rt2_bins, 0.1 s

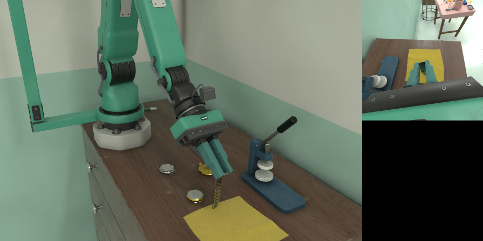R 442 69 108, 73 11 -67, 25 -96 11, 15. Camera 912 -258 465, -82 41 -40, 45 89 0

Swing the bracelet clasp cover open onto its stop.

0 129 128 124 129 120 128 233
